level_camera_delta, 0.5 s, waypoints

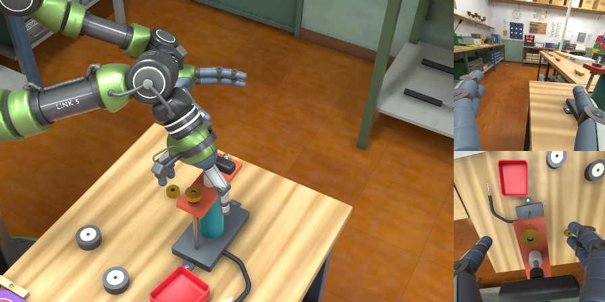R -57 808 697, 0 100 0, -81 0 58, 112, tips 0 -65 145, 12 64 147, -12 64 147. L -8 855 1008, 85 0 -53, -53 0 -85, 126, tips 0 75 145, 12 -74 147, -12 -74 147. Base. Camera 1003, 0 71 70, 100 0 0

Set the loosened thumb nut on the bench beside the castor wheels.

R499500500500500500460t500523500i500479500m500479500 L499500500t500500500 B500500500
